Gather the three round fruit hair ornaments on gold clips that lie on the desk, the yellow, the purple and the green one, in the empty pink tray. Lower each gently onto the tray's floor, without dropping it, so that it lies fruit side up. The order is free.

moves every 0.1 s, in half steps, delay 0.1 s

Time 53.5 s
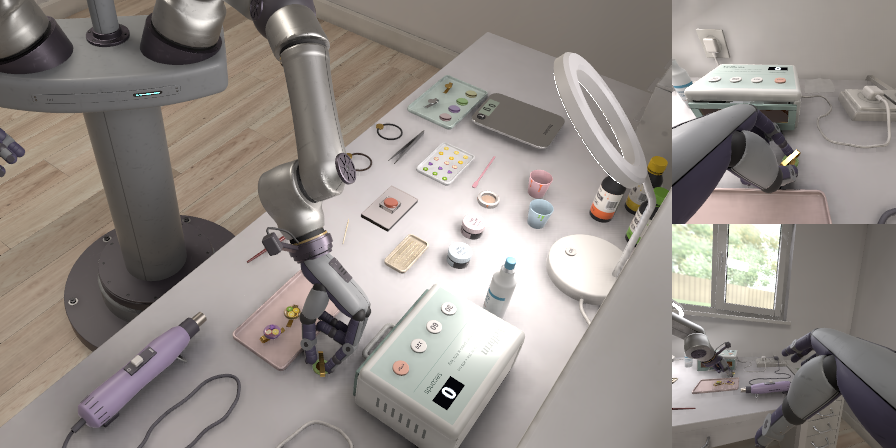C545 R392655434570569479526449418105t516488636i528615637m505616638r482616634 L504706384476583450406494535000t518466637i524436637m505466589r489471579

Lt499503500i500496500
Lt499509500i501488500m500499504r500499504
Lt499511500i501490501m500498506r500499506
Lt499510500m500498507r500499507
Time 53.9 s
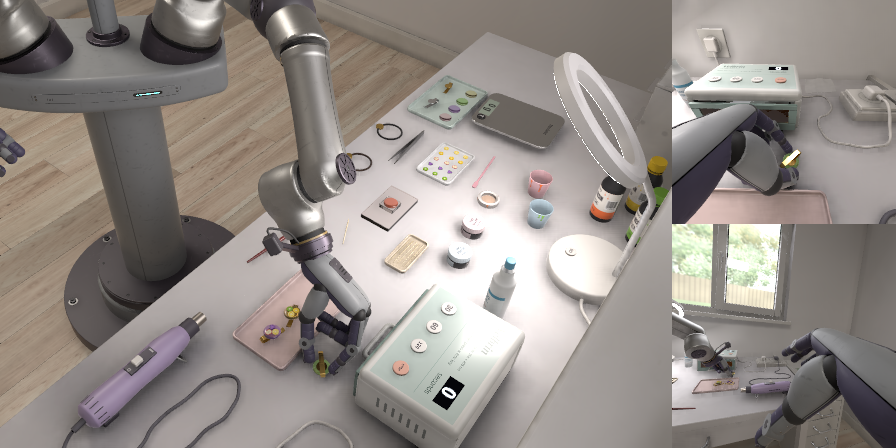C545 R392655434570569479526449418105t516488636i528615637m505616638r482616634 L504706384476583450406494534012t517473637i525425638m505465593r489471582

Lt499507500m500499505r500499505
L498500500500498500500m500499503r500499503
L498500500500490500500t499502500
L496500501500482500500t499500500
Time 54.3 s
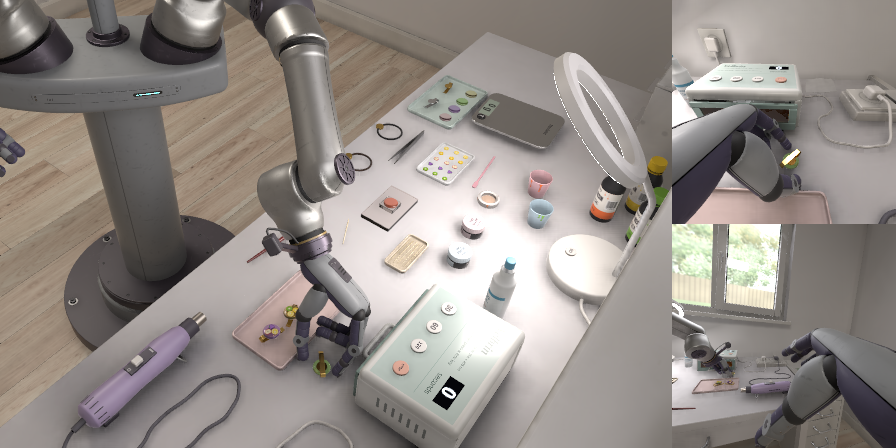C545 R392655434570569479526449418105t516488636i528615637m505616638r482616634 L504706385477583449405493531019t517479637i525424638m506464598r489469587

L496500501498474500500t499499500m500500501r500500501
L496500501498468500500t499498500
L494500499498466500500t500497500
L494500499498466500500
